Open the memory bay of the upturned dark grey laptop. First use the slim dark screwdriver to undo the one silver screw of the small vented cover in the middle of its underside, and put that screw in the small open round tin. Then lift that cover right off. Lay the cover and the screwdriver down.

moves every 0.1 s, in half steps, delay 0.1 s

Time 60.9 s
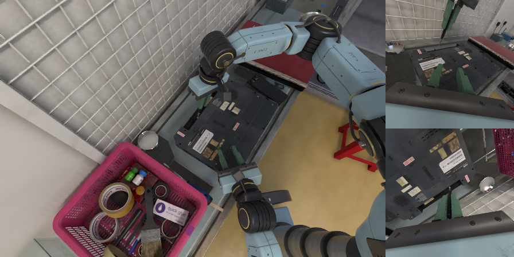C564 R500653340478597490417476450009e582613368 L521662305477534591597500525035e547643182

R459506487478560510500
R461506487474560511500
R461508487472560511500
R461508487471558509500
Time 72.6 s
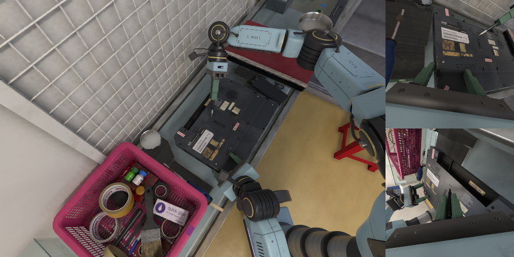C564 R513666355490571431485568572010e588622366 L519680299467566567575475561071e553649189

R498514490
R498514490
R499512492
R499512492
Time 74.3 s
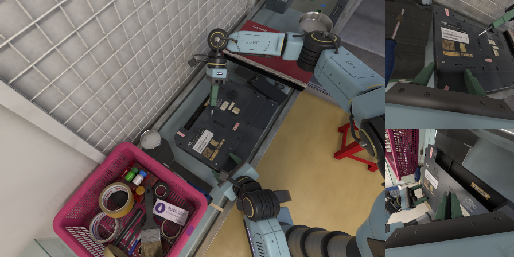C564 R512669351490572431485567573009e588623366 L519680299467566567575475561071e553649189

R500498490
R500498490496498501500
R500496490
hold
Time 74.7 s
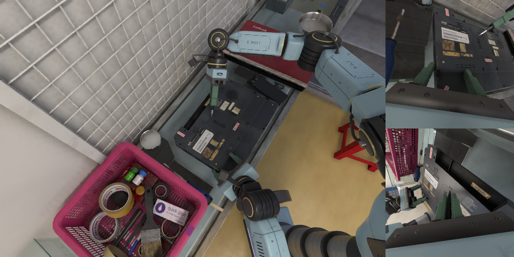C564 R512669351490573432485566573009e589623366 L519680299467566567575475561071e553649189

hold
R502496487
R501494486
R501492484
R501492484
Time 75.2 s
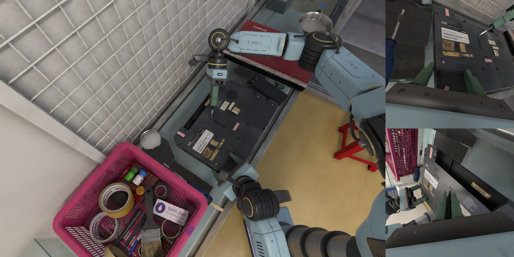C564 R512669351490574433486565574009e589623366 L518680299467566567575475561071e553649189

R503490481
R503490481
R503490481
R503490481
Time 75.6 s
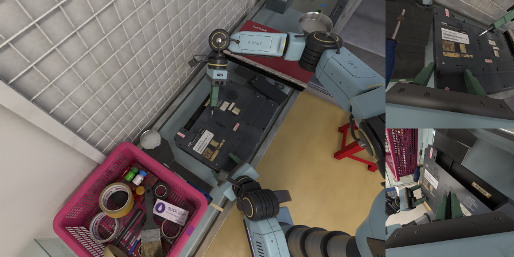C564 R512669350490574434486565575009e590624366 L518680299467566567575475561072e553649189

hold
hold
hold
hold
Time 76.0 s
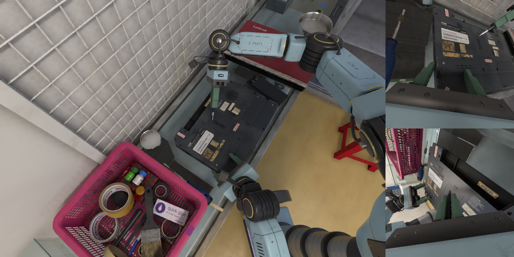C564 R513667348491571430485568571009e590624366 L518680299467566567575475561071e553649189

R498502502
hold
hold
R496502503
hold
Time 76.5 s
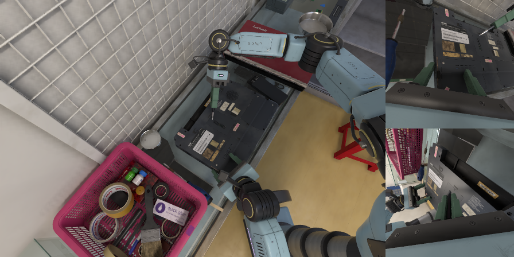C564 R513667348491571430485568571009e589624366 L518680299467566567575475561071e553649189

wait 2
L500522498
L500528498
L500530498
L500534498
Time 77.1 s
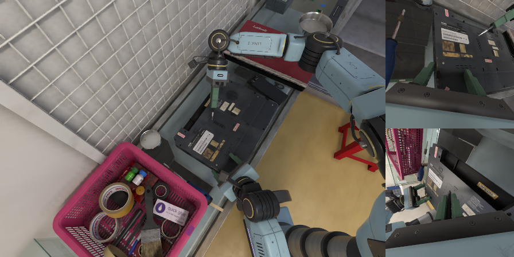C564 R513667348491571430485568572009e589624366 L518680299467566568575475561072e553649189

hold
hold
R498502513 L500536498
R498504521
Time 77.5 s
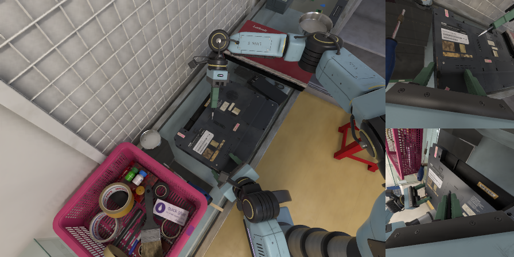C564 R513667348490571430485568572009e589624366 L518680299467565569575474561072e554650189

R496506523
R495508517
R496508509
R498510502
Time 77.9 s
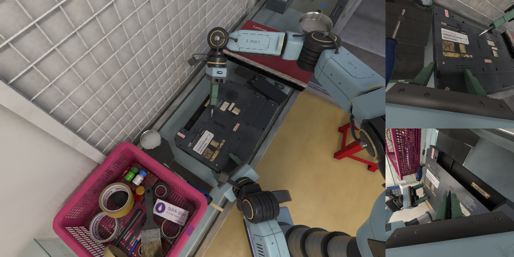C564 R512669351490571430485568571009e587623366 L518680299467565569575474561072e554650189

R500510498
R498508498
R498506498
R498506498
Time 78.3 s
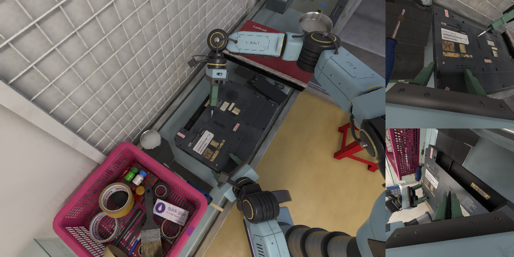C564 R512670351491571430485568572009e587623366 L518680299467565569575474561072e554650189

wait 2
R497506496
R499504492
R498502490
R497502486
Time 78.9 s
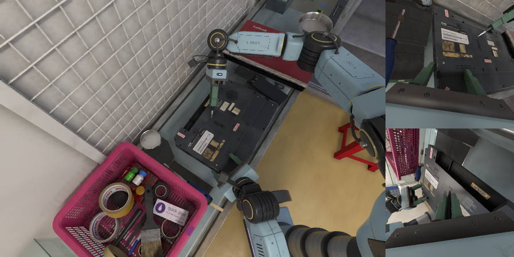C564 R512669351491572431485567573009e588623366 L518680299467565569575474561072e554650189

R499502484
R499500482
R498500480
R500498476
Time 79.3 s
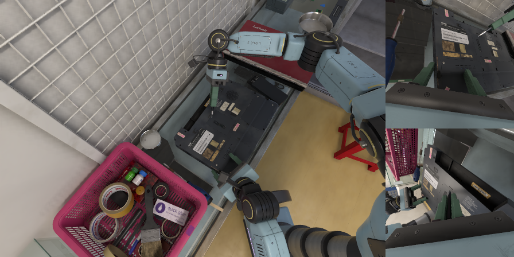C564 R512669350490574433485565574009e589623366 L518680299467565569575474561072e554650189

hold
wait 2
R500498476486498501500
R500496476
R501494473484498501500
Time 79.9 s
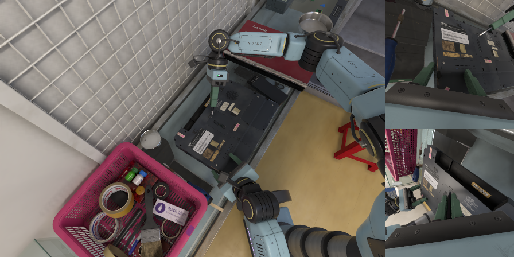C564 R512669350490574434486565575009e589623366 L518680299467565568575474561072e554650188

R501492473484496499500
R501490473484496499500
hold
hold
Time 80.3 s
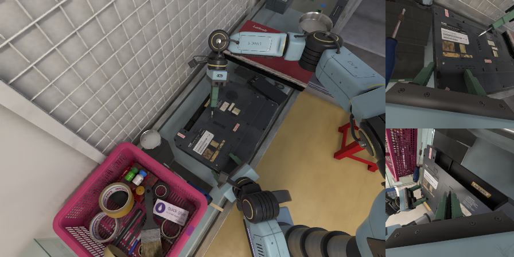C564 R512669350490574434486565575009e590623366 L518680299467565568575474561072e554650188

R501490473482496501500
hold
R501490471480496500500
R500490469
hold
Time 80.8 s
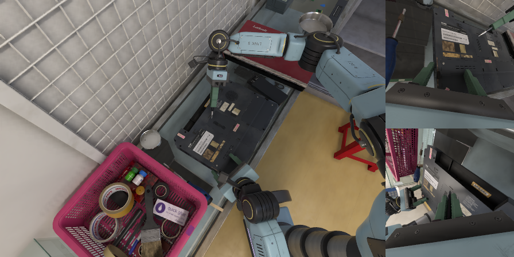C564 R512669349490573433486566574009e589624366 L518680298467565568574473561073e554650188

R501490473
hold
L500536502
hold
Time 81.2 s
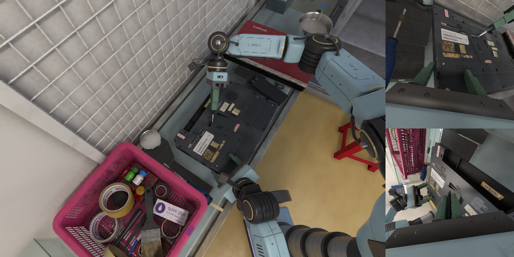C564 R513667346491568427485571568009e589625365 L518680298467565568575473561072e554650189

hold
hold
R497504507
hold
hold
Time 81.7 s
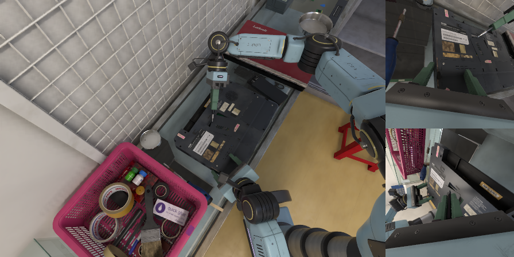C564 R513668346491568427485571569009e589625365 L518680298467565568575473561072e554650189

hold
R498480502 L500518502
R496458499500498502500 L500494500488502502496
R494440481499490506500 L497460496493504507500
R494436458498480513500 L495426493502508512491
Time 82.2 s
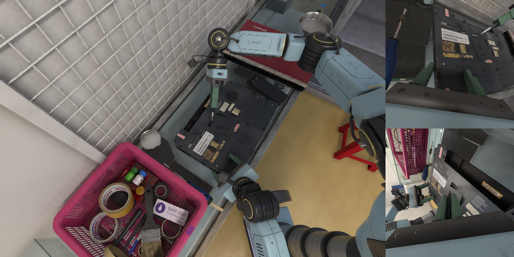C564 R512662346491568427483571569009e589623366 L518679298467568566575476562069e552648189

R495446442497474517500 L491422485507514517500
R496464436497472519500e488488502 L489440484510518522494
R496476436496470521500e486488503 L487454484513518524500
R496476434496470521500 L491458483515518524493
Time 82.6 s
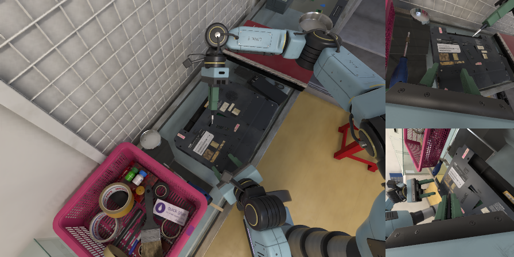C564 R511651333497566425462568562009e586620366 L516664295466559573584483552054e548644181

R496476434496470521500 L491458483515518524500
R496476436498470521500 L491458483512518522493
R496476436498470521500 L491460483512518522500
R496474436497470519500 L491458483513518524494
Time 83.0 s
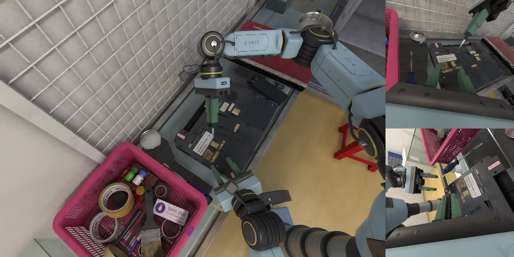C564 R510646319504565424439562549009e581616367 L514655292467545583592494539040e545642173

R496474434495470519500 L493460483513518524500e484472460
R496476436496472521500 L493460483514518522496
R497482450497478517500 L493468487511514516500
R498486466498484513500 L496476491507510513500
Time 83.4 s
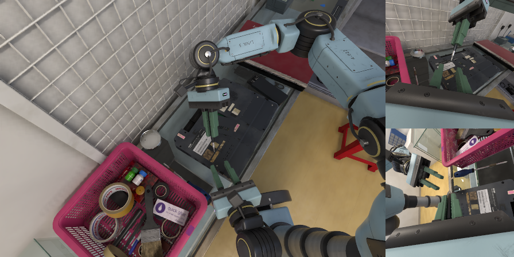C564 R509641305511564424421552533009e574601367 L512646288472532591596506527030e542636165

R499492482499492506500 L497488496503506507500
hold
hold
hold
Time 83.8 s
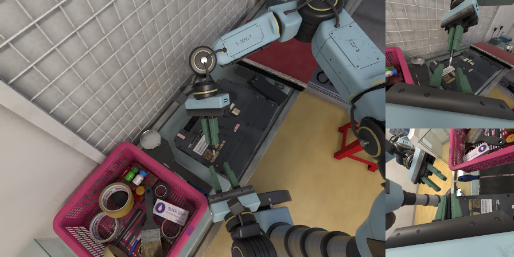C564 R509640302513564425418549528009e572594367 L512644287474528592597510524030e542634164

hold
hold
R500500500
R502500498
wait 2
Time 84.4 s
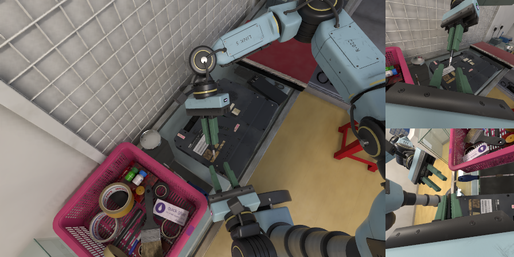C564 R509640302513564425418549529009e573594367 L512644288474528592597510524030e542634164

hold
L498494513504502499497
L495488527506502497500
L489490541506502497496
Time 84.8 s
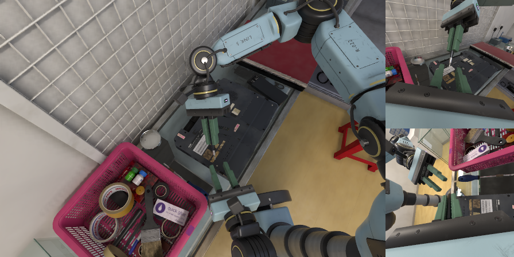C564 R509640302513564425418549529009e573594367 L512643289475527593597509523027e541634166

L488496545504502497493
L491502536
L492504524
L496502511
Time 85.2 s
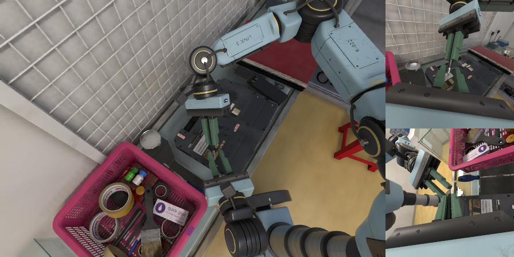C564 R509640302513564425418549529009e572594367 L510643298477526594597507522020e540632174

hold
hold
L500500500500500500480
hold
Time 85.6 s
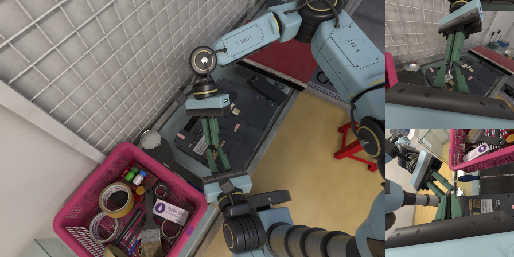C564 R509640302513564425418549529009e573594367 L509643298477526594597507522018e540632174

hold
hold
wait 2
R500500500500498500523
hold
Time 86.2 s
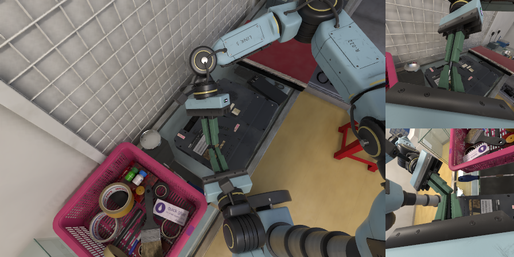C564 R509640302512564425418549528009e572594367 L509643299477526594597507522007e540631174

hold
hold
hold
hold
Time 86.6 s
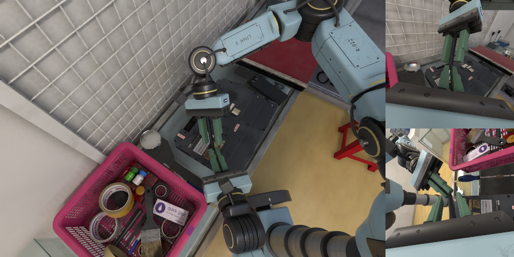C564 R509640302513564425418549528032e572593366 L509643298477526594597507522006e540632174

hold
hold
R497484515
R492468534500502500504
R488452553502504500500
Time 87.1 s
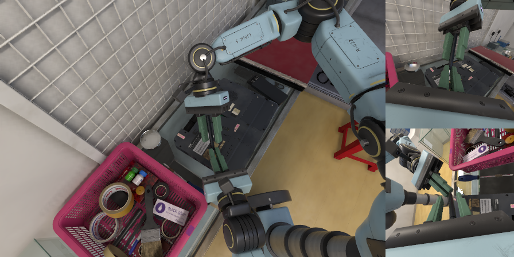C564 R508636305513565425418549528035e573595367 L509643298477526594597507522006e540632174

R489446561502506500508e511544504 L502502500
R497466549506516501500e514592499 L503508495497496496500
R504498534512528500505 L504514487493490493500
R511518524514534499500 L505522481486482488500
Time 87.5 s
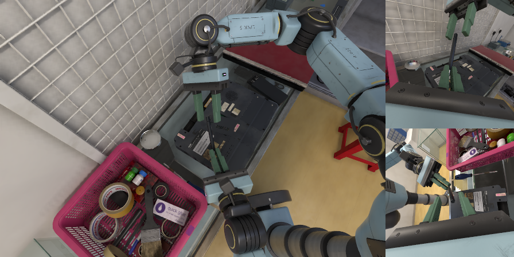C564 R507630315504568427422547540048e576612367 L510645297474529592597505525006e541635174

R512520518514536501505 L507526474483476485500
R511522516514534501500 L509530472481474483500
R512520518514534501506 L509530470481474483500
R514522518514534501500 L509530472481474483500
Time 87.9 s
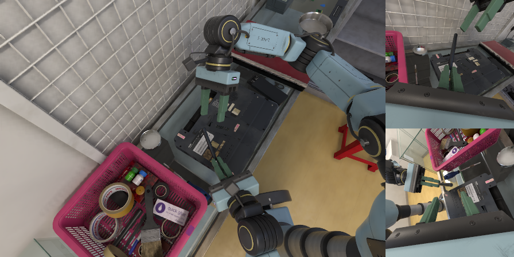C564 R510634319485576436435541564059e584626364 L511651291463544581591499542006e546642175

R514522518514532501505 L509530472479474484500
R514520518512532500500 L511530470479474486500
R512520518512534500505 L510532468481474485500e500500510
R514520518514534501500 L511536470481474483500e501498514
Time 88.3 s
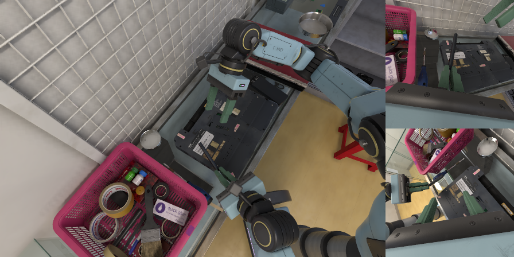C564 R513639323470581450453533582069e591634362 L513657285454560565580496560006e547644177

R514520518514532501505 L511538472479476484500
R514522520514532501500 L511546473479476484500
R514522520514534501506 L510558476481474483500e499498518
R516522519514534499500 L507576482483476483500e493486516
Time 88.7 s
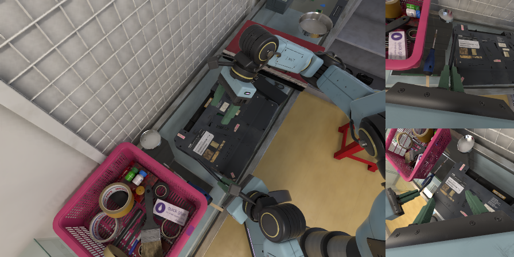C564 R516643327459585468475523594080e598639359 L516667279452574547567497574006e547644181

R516522519512532500507 L504588487483480487500e493486518
R514526518513532502500 L500576492488486492500e501498514
R514530518514534501500 L501556496493492495500
R513534516514534501500 L502534498
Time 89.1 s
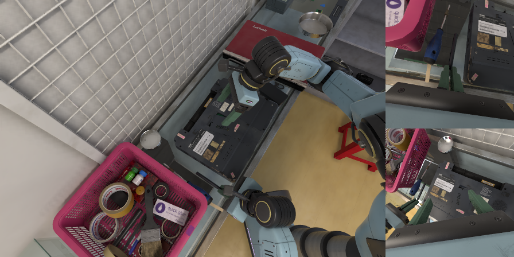C564 R519649331453587488499513599087e605642357 L516683277453581534558500581006e547643184

R511542514514532499500 L500520500
R506556511514532499500
R501566508513532502500 L500504500500500498516
R501562504511528502500e516508489
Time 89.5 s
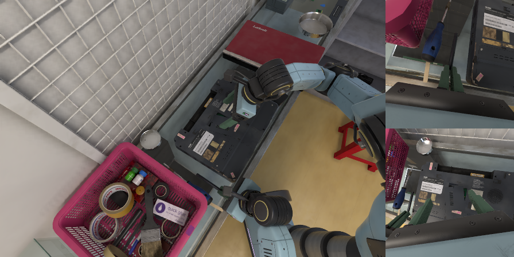C564 R520660334452587508523504597087e609645354 L516686277453582534558500581014e548644184

R500548500508520500500 L500500500
R500526500
R500510500502502500500
hold
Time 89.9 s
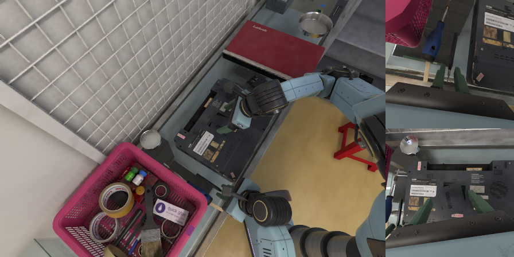C564 R520667334453587516532500595087e611645353 L516686277453582534558500581022e548644184

hold
hold
hold
hold
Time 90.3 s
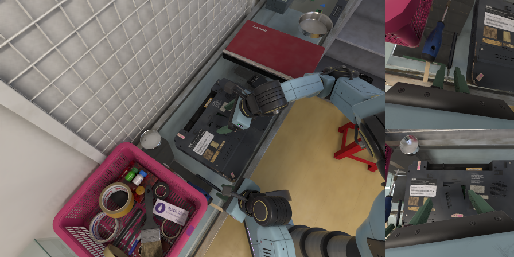C564 R520667334453587516532500595087e610645353 L516686277453582534558500581022e548644184

hold
hold
R498508502 L502482498
R496518503500500500497 L504460497
